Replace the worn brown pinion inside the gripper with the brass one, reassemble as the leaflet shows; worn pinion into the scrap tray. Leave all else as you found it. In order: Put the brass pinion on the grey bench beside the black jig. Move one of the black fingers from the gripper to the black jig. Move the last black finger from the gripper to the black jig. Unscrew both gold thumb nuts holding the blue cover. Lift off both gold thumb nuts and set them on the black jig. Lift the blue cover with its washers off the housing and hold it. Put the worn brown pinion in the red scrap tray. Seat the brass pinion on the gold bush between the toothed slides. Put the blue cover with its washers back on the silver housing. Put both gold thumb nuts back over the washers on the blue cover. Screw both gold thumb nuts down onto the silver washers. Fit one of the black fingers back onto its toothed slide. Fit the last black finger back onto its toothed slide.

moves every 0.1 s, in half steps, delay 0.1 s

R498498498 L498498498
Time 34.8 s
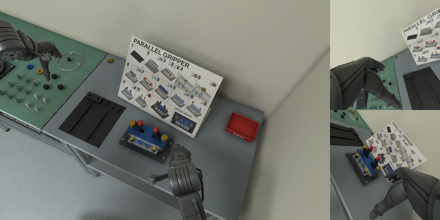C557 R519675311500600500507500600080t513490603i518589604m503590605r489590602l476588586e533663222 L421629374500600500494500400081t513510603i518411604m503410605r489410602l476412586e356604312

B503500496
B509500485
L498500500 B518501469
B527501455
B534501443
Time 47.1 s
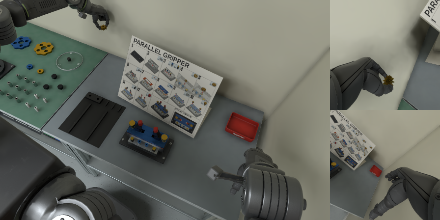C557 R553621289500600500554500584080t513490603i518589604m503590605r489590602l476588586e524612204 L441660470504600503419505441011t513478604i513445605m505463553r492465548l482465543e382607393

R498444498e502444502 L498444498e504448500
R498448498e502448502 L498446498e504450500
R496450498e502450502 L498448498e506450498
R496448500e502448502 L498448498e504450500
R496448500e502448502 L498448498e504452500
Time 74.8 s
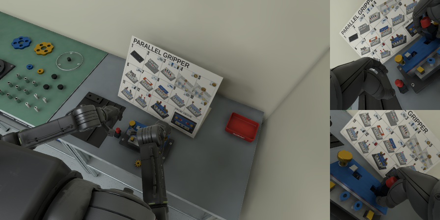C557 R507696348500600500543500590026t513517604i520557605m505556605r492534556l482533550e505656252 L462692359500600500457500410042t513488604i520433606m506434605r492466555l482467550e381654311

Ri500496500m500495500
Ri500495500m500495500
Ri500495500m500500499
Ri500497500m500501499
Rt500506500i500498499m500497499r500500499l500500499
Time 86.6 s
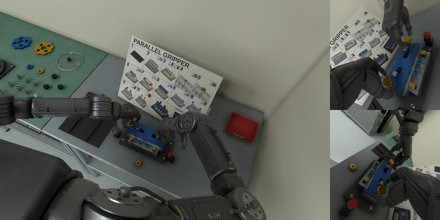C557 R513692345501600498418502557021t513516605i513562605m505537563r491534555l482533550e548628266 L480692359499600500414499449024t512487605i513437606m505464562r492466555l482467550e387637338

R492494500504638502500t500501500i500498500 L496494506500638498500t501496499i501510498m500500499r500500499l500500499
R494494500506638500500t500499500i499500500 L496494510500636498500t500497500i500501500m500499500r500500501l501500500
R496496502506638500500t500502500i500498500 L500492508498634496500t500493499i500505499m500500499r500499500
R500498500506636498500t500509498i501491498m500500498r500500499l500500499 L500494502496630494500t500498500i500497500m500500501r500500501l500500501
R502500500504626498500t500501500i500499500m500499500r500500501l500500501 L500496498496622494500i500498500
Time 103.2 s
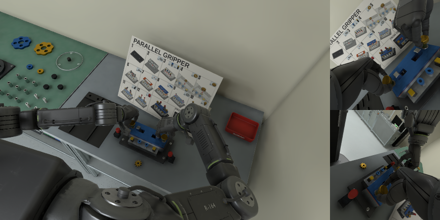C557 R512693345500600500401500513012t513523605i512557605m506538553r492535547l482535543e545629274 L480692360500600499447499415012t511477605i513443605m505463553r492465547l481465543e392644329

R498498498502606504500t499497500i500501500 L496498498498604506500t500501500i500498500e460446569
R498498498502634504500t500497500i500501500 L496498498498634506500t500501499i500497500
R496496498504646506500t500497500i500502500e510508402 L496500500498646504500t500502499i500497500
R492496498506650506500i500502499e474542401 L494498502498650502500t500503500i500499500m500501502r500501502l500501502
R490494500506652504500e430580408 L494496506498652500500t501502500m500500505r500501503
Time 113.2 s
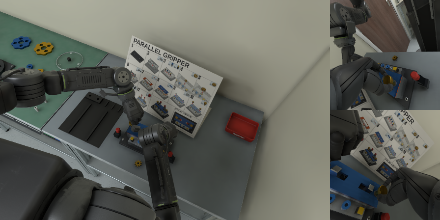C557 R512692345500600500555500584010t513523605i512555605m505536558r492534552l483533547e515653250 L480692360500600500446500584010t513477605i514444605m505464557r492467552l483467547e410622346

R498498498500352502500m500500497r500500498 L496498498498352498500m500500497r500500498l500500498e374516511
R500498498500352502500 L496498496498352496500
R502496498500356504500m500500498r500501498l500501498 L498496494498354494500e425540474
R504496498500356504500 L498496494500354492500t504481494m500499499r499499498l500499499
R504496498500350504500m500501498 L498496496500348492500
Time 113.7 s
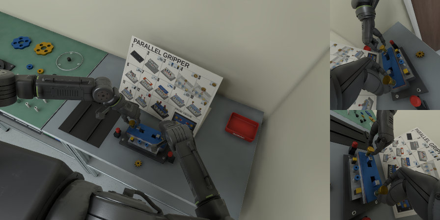C557 R512693345501600499464502593010t512523604i512555605m505536555r492534549l482533545e542636254 L479692360497600500400497506010t511477604i514444605m505464554r492467549l483467544e388626348

R502496498502344504500 L498496500502340494500
R500496498502340506500t500517495i503484495r499501499 L498496502504338496500t506483495i501516495r500499499e554586403
R498494498502376506500t499507498i501492498m500500501e484488598 L498494502504374498500t502493498i500508498
R498494500502432506500t499499500i500499500m500499501r500500501 L498496500504428500500t498500500i500501500r500500501
R498496500502510506500t500498500i500501500r501499501 L498496500502506502500t498501500i501499500r500501501
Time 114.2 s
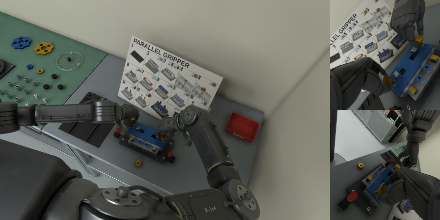C557 R512692345501600500402501519011t514523605i512556605m505537553r491535548l482534544e546629272 L480692360500600498442499419011t512476604i514443605m505463553r492465547l482466543e390642332

R498498498502576506500t500498500i500501500 L496498498498574504500t499501500
R498498496502620506500t500498500i500501500 L496498498498620506500t500501500i500498500e460436575
R500498496504642506500t500496500i500502500 L496498498498642504500t500502500i500497500
R496498498506648506500t500497500i500502500e496518400 L496498500498650502500i500497500
R492496500506652504500i500502499 L496496504498652500500t501503500i500499500m500501502r500500501l500500501
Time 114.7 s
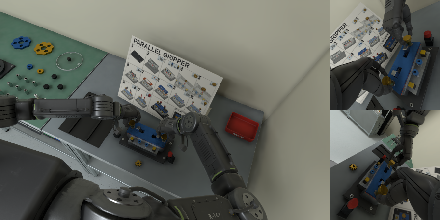C557 R513693344499600500418499557016t514520605i512560606m505536554r492534549l482534544e549628264 L480692359496600499415496448015t510479605i514441606m505463553r492466548l482466544e387637339

R490494502506654502500e412594414 L496494508498652498500i499500500m500500505r500500503l500500503
R496492502504658500500t499501500i501499500m500500504r499500503l500499503e370616435 L498492508498652494500t502499500i498500500m500500508r500500506l500501506
R502492502502662498500t499506500i500496500m500500509r499500507l500499507 L500492506494656490500t502493500i499505500m500500507r500500506
R508492500498664498500l500499506 L502492500490658488500t501494500i499506500
R506494496496630498500t500505500i500496500 L502492496490624488500t501494500i500502500
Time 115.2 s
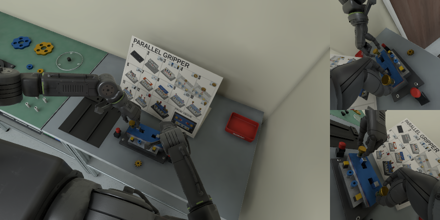C557 R511693345499600501505499600016t513519605i513560605m505536558r492534552l482533547e533644249 L479693360494600503412493547016t512480605i513439606m505463561r492466554l482467549e396624348

R504496496498576498500t500500499i500496501r500500501 L500492494492570492500t500495500i500501499e576480490
R500496498498500498500t500500499i500496500 L500494496496496496500t500495498i501507498e496492508
R498498498500432498500t501505499 L500496498500430500500t500488496i501514496m500500498r500500498l500500499
R498498498500386498500t501513497i501491497m500500498r500500498l500500498 L498498496500386500500t501481493i503520494m500500497l501500498
R498496496502368500500t502520495i503485495m500500497l501500498 L498496496500366500500t501482494i502518495r500500497
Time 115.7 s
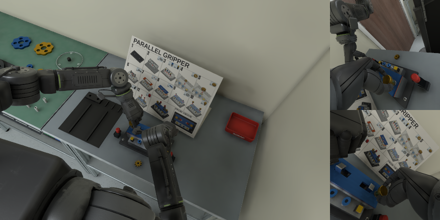C557 R512693345500600499544501590013t512521604i512556606m505536562r492534556l482533550e519652250 L479692360500600500436499577011t513477605i513443605m505463562r492466555l482467550e406622348

R500496496502364502500i503483494r500500497 L496496496498362498500t502481494i503519495m500500497l501500498e406494514
R502496498500368502500t500518494i503483494m500500497l501500498 L498496496498368496500r500500498l500500498
R504496498500372502500t501518495m500500497r500500498 L498496494498372494500i503519494m500500497r500500498l500500498
R504496500500368502500r500500498l500500498 L500496494500366492500r500500498l500500498
R504496500500360504500m500500497r500500498l500500498 L500496496502356494500
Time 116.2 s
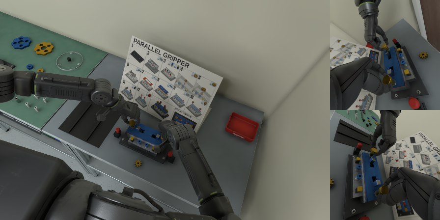C557 R512693344501600499456502590010t513523604i513555605m505537558r492534552l483533547e544634255 L479692360497600500400497498010t512476605i514444606m505463557r492466551l482467546e388623350

R502494500502350504500 L500494500504346494500t505482494m500500498r500500498l500499498
R500494500502348506500t499515495i502485495r500500498e485488614 L498494502504344496500t505484495i502517495l500500499e550588413
R500494502502386506500t499506498i501493498m500500501r500500499 L498494502504382496500t502493498i501507498m500500499r500500499
R498494502502442506500t500499500i500499500r500500501l500500501e493488554 L498494500502438498500t499500500i500499500m500500501r500500501l500500501
R498496500502518506500t500498500i500501500 L498496500500516502500t499501500l500500501
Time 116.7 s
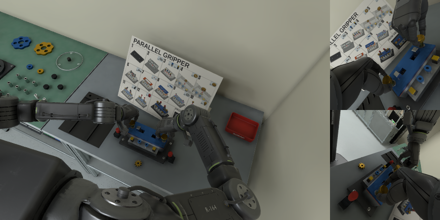C557 R513693344501600500402501518010t514524604i513557605m505537555r492534550l482533545e546629273 L480692360500600498443499418010t511476605i513443606m505463555r492467549l482467544e391639335

R498496500502582506500t499497500 L498496498498580504500t500501500i500498500
R498498498502624506500t499497500i500501500 L498498498498622506500t500501500i500498500e464432571
R498498496504642506500t499497500i500502500 L496498498498642504500t500504500i500496500m500500501r500500501
R494496496506644506500e494522402 L496498500498646502500t501504500i500497500m500500503r500500503l501501502
R492494498506642504500t500499500 L496496504498644500500i500499500m500500505
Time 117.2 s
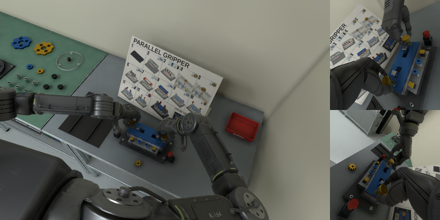C557 R513693345499600500419499559016t514520604i513560606m505537557r492534551l482533546e549627264 L480692359495600498414495450015t510479605i513440606m505463556r492467550l482467545e388633342

R492492502506644502500e416590418 L496492508498642496500t502501500i500501500m500500505r500499503l500501502
R496492502504648500500t500499500m500500502r500500501l500500501 L498492508498644494500r500500503
R502494502500654498500t498505500i499495500m500500506r500500504l500500504 L498492506496648492500t501493500i500507500m500500502l500499503
R506494500498658498500r500500504 L500492500492652490500t501494500
R506496498496640498500i500495500 L502492496490634488500t500494500i500502500
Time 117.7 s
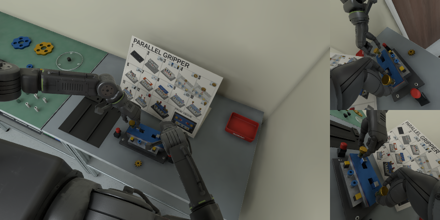C557 R511693345499600502502498600016t514519604i513560605m505536559r492534553l482533548e534642249 L479693360494600503411493544017t512481605i513439606m505464562r492467555l482468548e396621350

R504496496496596498500t500499500i501494500 L502494494490592490500t500495500
R500496496498552498500t501506499i501494499 L500494494494548494500t500498499i501507499
Rt503514496i502488496m500500498r500500498l500500498 Lt500491497i501513497m500500499r500499499l500500499
Rt503521493i502483493m500500497l501500498 Lt500484494i502519494m500500497r500500497l500500498
R498498496t503520494r500500497 Lt501480493i503519493
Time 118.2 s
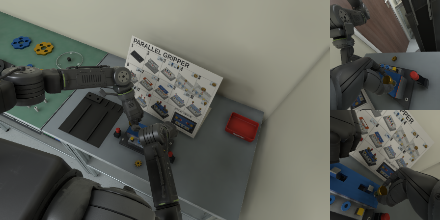C557 R512692345499600500560500580012t512521605i513555606m505537562r492534555l482533550e514654251 L479692360501600499451501587012t514478605i513444606m505464562r492466555l482467550e412621346

Ri503482494m500500497l501500498 Li503518494m500500497l501500498
R498498498500478498500t502518495i503483495r500500498 L498498498502478500500t500482495i503517495m500500497r500500498l501500498
R498498498500432500500t502517495m500500497r500500498l500500498 L498498500502432502500i503516495r500500498
R498498498500390500500r500500498l500500498e628436489 L498498500502390500500t500483495m500500497r500500498l500500498e383514523
R498498498500366500500m500500497r500500498 L496498500500366500500i502515495r500500498l500500498
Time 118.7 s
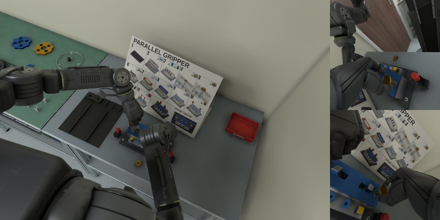C557 R512692345500600500551500586011t513523604i513555605m505537558r492534551l483533547e517652250 L480692360500600500443500582011t513477605i513445605m505464557r492467551l483467547e409621347

R498498498500360502500t501516496i502484495r500500498l500500498 L496498498498358498500m500500498r500500498
R500498498500362502500m500500498r500501498 L496496496498362496500m500500498r499499498l500500498e412508504
R502496498500368502500 L496496494498366494500
R502496498500366502500t503516496m500501498l500501499 L498496494500364492500
R502496498500358502500 L498496496500354492500t504484495m500499499r500499499l500499499
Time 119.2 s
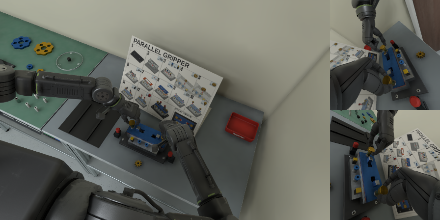C557 R512692345501600499463501593011t512523605i512556605m506537554r492534548l482533544e543635255 L479692360496600500400496505010t512477604i513444605m505464554r492466549l482467544e389623350

R502496498500348504500r499501499 L500496500502344494500
R500496498500340506500t500514496i502485496 L498494502504338496500t506486496
R498496498502372506500t499507498i501492498e482488602 L498494502504368498500t502493498i500508498e554566427
R498496498502426506500t499499500i500499500r501499501 L498494500506422498500t498500500i499500500m500501500l500501500
R498496498500500504500t499499500i500501500 L498496498504498498500t498501500i500499500
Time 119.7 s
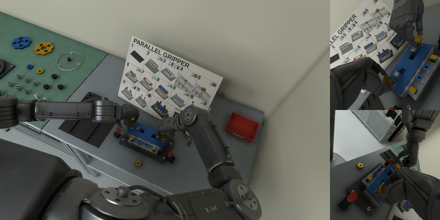C557 R512692345502600500402502521011t514523605i512556606m506538553r491535547l482534543e546629272 L480692360500600498440498420011t512476604i513443606m505463553r492465548l482466543e390640335

R498498498500566500500t499498500i500501500 L496496498504566500500t499501500i501498500
R498498498500612500500t500497500i501501500 L494498498502614500500t500501500i501498500e454440565
R498498498500638498500t500496500i500502500 L494500498500638500500t500503500i501497500
R498496498502644502500t500496500i500503499m500499504r499500503l500499502 L494498500500642500500i500497500
R494496500504640502500t499498500m500498506l500499504 L496496504498638498500t500503500m500500501r500501501l500500501
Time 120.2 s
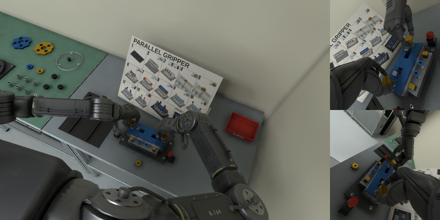C557 R513693344502600498416502554017t514520605i513560606m506538553r492534548l482534543e549627266 L480692359499600500416499446015t510479605i514440606m505463553r492465548l482467543e386634341

R494494502506636502500m500499507r500499503 L496494510500632498500t501502500m500500505r500500503l500500503
R494494502506634502500m500500505r500499503 L498494510500632496500t502501500m500500507r500501503
R498492502506638500500i500499500m500501504l500500501 L500492508498634496500i499501500r500500505l501501504
R500492500506644498500r500500502l500500501 L502492500496642494500m500500504
R502494500504642496500t500504500i500498501r500501502l500500503 L502492496494640494500t501496500i500504500m500500503r500500504l501500504
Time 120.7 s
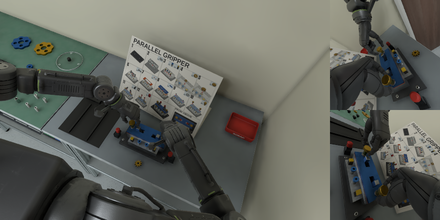C557 R512693345499600498500502600019t513517605i512562605m506536561r492533553l482533548e538640252 L479693360497600502409496542018t512482605i513439606m505464560r492466552l482467547e397621350

R502496498504616496500t500506500i500496500r500501502 L502492494494612494500t501494500i500506500
R502496498502578496500i500495500 L502492494496574496500i500507500
R500496498502536496500t500505500i500494500 L500494494498532498500t500495500i500500499
R498498498500496498500t500500499i500495500 L498496496500494500500t500497499i501505499
R498498498500444498500t500502499i500498499 L498498498500442500500t500490497i501510497m500500499r500500499l500500498e438504517
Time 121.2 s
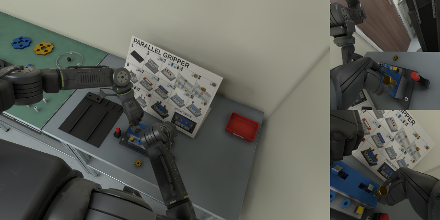C557 R512692345500600500557500582013t512521605i512557606m506537562r492534555l482533550e523650253 L480692360500600500448500586013t513478605i513443605m505464562r492466555l482467550e410620347

R498498498500398500500t501508498i501493498m500500499r500500499l501500499 L498498498500398500500t501485496i502515496m500500497r500500497
R498498498500372500500t501515497i502488497m500500497r500500497l501500498 L496498498500372500500t501484495i502515495
R498496498500364502500t501517496i503485496 L496496498500364498500m500500497r500500498l501500498
R500496498502366502500m500500497l501500498 L496496496498366496500m500500497r500500498e416500510
R502496498502372504500i503484495m500500497r500500498l500500498 L498496494498370494500t502486496r500500498l501500498
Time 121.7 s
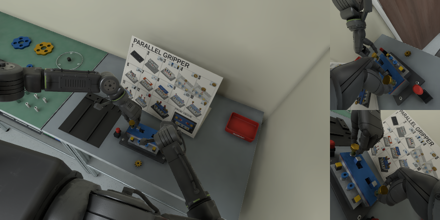C557 R512692345501600499500501600011t512523604i513556605m506537560r492534553l482533549e539639253 L479692360497600502409497541010t513477604i513444605m506464559r492466553l482467548e395621351

R502496498502372504500i502484495r500500498 L498496492498370492500m500500497r500500498l500500498
R502496498500364502500m500500497r500500498l500500498 L500494494500362492500
R502496500500354502500 L500496498502350494500m500500497r500500498l500500498
R500496500502346504500i502485495m500500498r500500498l500501498 L500496502504342496500e536594413
R498494500502360506500m500500498r500500498 L498494502504356496500
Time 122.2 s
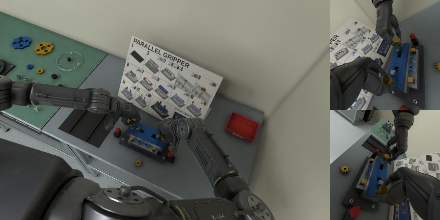C557 R512692345503600498421503561010t513523605i513556605m506537556r492534551l482533546e551625265 L479692359498600498411498454010t512476604i513444605m506464555r492466550l482467545e386631344

R498492500502402506500 L498492500504400498500m500499499r500499499l500499499
R498490500m500501498r500501498l500501498 L496492500
R496490500 L496492498
R496490500 L496492498502492500500i502516495r499499499l500499499
hold
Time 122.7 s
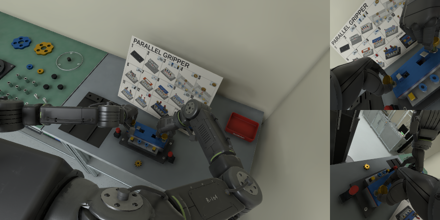C557 R513692345500600500400500503011t513523605i513556605m506538553r492534548l482535543e547626277 L480691360500600499456499410011t513477604i513444605m506463553r492466548l482466544e393640334

Rr499501499
hold
R498498498
Lr500499499
hold
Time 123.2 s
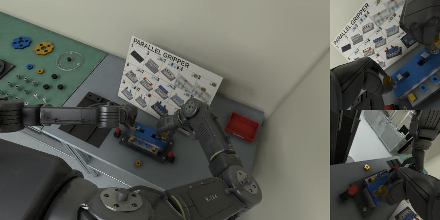C557 R513691345500600500400500502011t513523605i513556605m506538553r491535547l482535543e547625277 L480690360500600500457500410011t513477604i512444605m506463553r491465548l482465543e393640334

hold
hold
R496498498
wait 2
R496488498
R498478498500502500500
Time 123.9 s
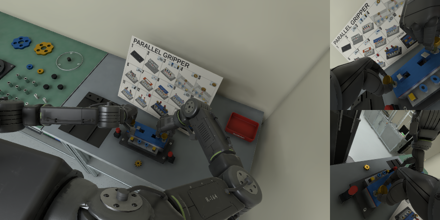C557 R512691345500600500400500502011t513523605i513556605m506538553r491535547l482535543e547625277 L480691360500600500457500410011t513477604i512444605m506463553r491464547l482465543e393640334

R510474500500516500500 L498492498
R526476505500532500500 L496484500
R544484507500556500500 L490478514500506500500
R558490511500572500500 L481478532500512500500
R566498512500584500500 L467486561500522500500
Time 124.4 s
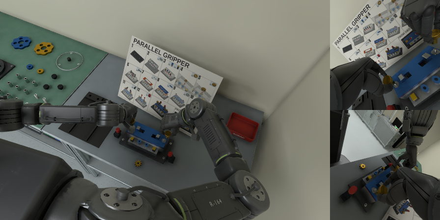C557 R517687346500600500402500521011t513523605i513556605m506538553r491535547l482535543e549624274 L479689361500600500456500410011t513477604i512444605m506463553r491464547l482465543e393640335

R568506512500590500500 L456498581500530500500
R560522509500592500500 L454532583500534500500
R550538509502592500500 L462564569500530498500e474482519
R534568505502590500500 L475588543500524498500
R520590500502582500500 L485596522502516498500
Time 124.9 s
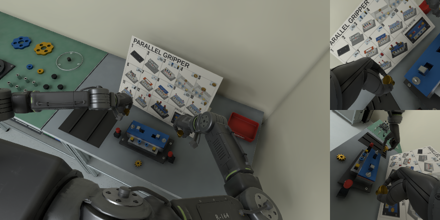C557 R529691348500600499432501573011t513523605i513556605m506538553r491535547l482535543e553622264 L472694375500600499440499420011t513477604i512444605m506463553r491464547l482465543e385635340

R508594498502560500500 L492582508
R500582498502536498500 L496566500
R496562498502516498500 L498546498
R494544498t501511497i502488497r500501500 L498532498t500490497i502512497
R496526498t500504499i500496499r500501500 L498518498t500496499i501504499
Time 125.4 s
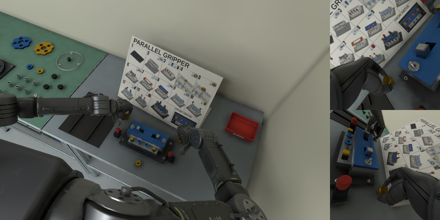C557 R531707348499600500459500591011t513523605i513556605m506538553r491535547l482535543e548629262 L471708377500600500436500424011t513477604i512444605m506463553r491464547l482465543e388638338

Rt500499500i500501500r500499500 L498510498t500501500i500499500
R498504498t500499500i500501500r500499500 L496504498500500500500t500501500i500498500
Rt500498500i500502500 Lt500501500i500498500
Rt500498500i500502500 Lt500502500i500498500
Rt500494500i500505500m500500501r500500501l500500501 Lt500506500i500495500m500500501r500501501l500500501
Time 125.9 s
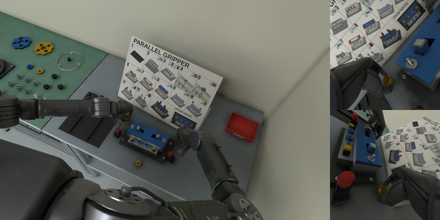C557 R531710348500600500460500591015t513521605i513559605m506538553r491535547l482535543e547630263 L471710377500600500435500424014t513479604i513441605m506463553r491464547l482465543e389638337

Rt500493500i500506500m500499505r500499503l501498502 Lt500507500i500494500m500501505r500502503l501502502
Ri500504500r500499506l500498504 Li500496500m500501506r500501505l500502504
Rm500500505l500499503 Lm500501506l500501503
Rt500504500i500497500m499500506r500500505l500500505 Lm500500504r500500502
R498490498t500506499 L498490498500498500500m500500503r500500502l500500501
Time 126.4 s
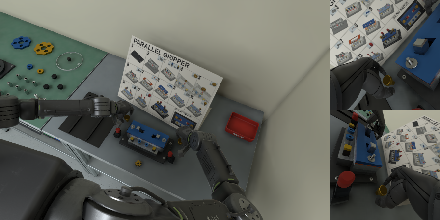C557 R531710348500600500460500591024t512514605i513564605m506537558r492534553l482533547e547630263 L471710377500600500436500424023t513486604i512436605m506464560r492466552l482467547e389638337

R498478498t501510499i501492499m500500501r500500501l501500501e510486500 L498478498500496500500l500500501
R498456498t500501500i500498500m500500501r500500501l501500501 L498456498500492500500r500500502l500500501
R498434498t500505499i500494499m500499500r500500499l501500500 L498434498500490500500r500500502l501500501
R496418498t500497500i500501500m500500501r500500501l500500501 L498418498500486500500l501500501
R496412498 L498414498500484500500l500500501e486480520
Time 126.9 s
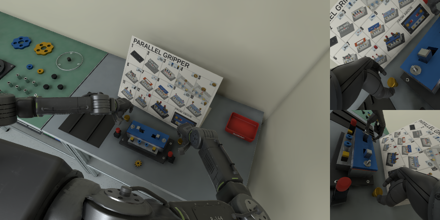C557 R531703348500600500460500592012t513522604i513558605m505536562r492534555l483533550e549627262 L471703377500600500439500421024t513486604i512436605m506464562r492466554l482467548e387638338

R496424498 L496426500500486500500r500500501l500500502
R498444498 L498444500500490500500
R498466500 L498466500
R498482500
hold
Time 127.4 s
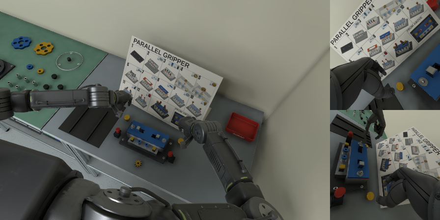C557 R531691348500600500460500592017t513519604i513560605m505537562r492534556l482533550e554621259 L471691377500600500445500417024t513486604i512436605m506464562r492466555l482467550e385635340

hold
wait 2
Lt500502501i501496501m499500503
Lt499509501i502489501m499496517
Lt500517500i504482500m499481534
Lt500520498i505483499m500460538
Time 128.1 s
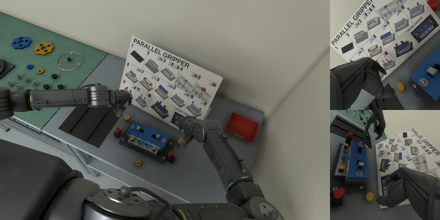C557 R531691348500600500460500591017t513519604i513560605m505537562r492534556l482533550e554621259 L471691377500600500445500416029t513489605i513431606m505464568r492466555l482467550e385634341

Lt500516498i505486498m501457525
Lm501465508
Li502497499m501481500
hold
Lm500497500
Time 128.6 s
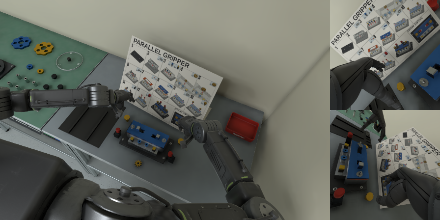C557 R531691348500600500460500591017t513519604i513560605m505537562r492534556l482533550e554621259 L471691377500600500445500416081t512510603i520411604m505412605r492466555l482467550e385634341

R498498498500498500500 L500498496t500496501i500507501m500506500
R498498496500494500500 L504494490500498500500t500491501i500508501m500506500
R498496492500488500500 L519492476500496500500i500507501m500505500
R498496488500478500500 L539492457500492500500t500496500i500501500m500501500
R498496482500468500500 L562496435500490500500t500495501i500503500m500504500l500500499
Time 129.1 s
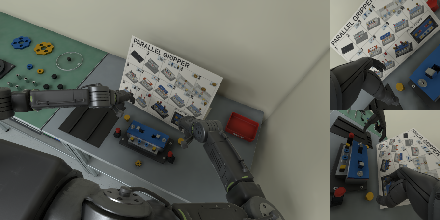C557 R531691348500600500457500590017t513519604i513560605m505537562r492534556l482533550e554621259 L472690376500600500446500416072t513503604i520419605m505416605r492466555l482467550e386635340

R499496478500458500500 L580498418500488500500t500499500i500501500m500501500l501500500
R499494476500454500500 L590498408500486500500t500498500m500501500e593520464
R499492476500452500500 L590498408500486500500t500501500m500502500e595516460
R497492476500450500500 L580498418500486500500t500501500e587510462
R495492476500450500500 L560498437500490498500
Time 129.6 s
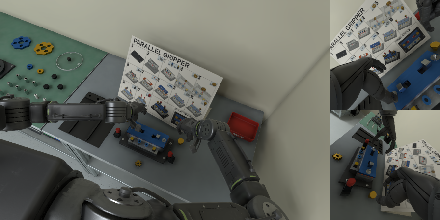C557 R531690344500600500435500576017t513519604i513560605m505537562r492534556l482533550e555619259 L487690361500600500453500412068t513500605i520420605m505419605r492466555l483467550e400639334

R495492476500450500500 L539498457500492498500
R497492478500452500500 L519498476
R496494480500458500500
R498496486500468500500
R498496490500480500500
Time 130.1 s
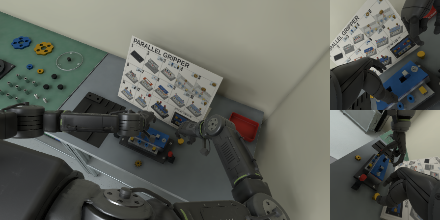C557 R531689340500600500414500551017t513519604i513560605m505537562r492534556l482533550e555619261 L496690353500600500457500409068t513501605i520420605m505420605r492466555l483467550e409640330

hold
L498498498
R496498496500498500500
hold
hold
hold
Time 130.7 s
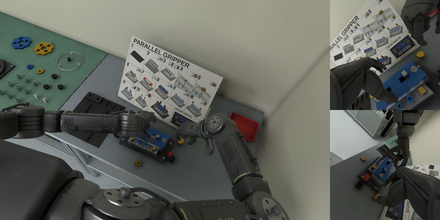C557 R531689339500600500410500543017t513519604i513560605m505537562r492534556l482533550e555619262 L496690352500600500458500409068t513501605i520420605m505420605r492466555l483467550e409640330

L496508500
L496518500
L496532500
L498542500e510498498
L498542500e512494502
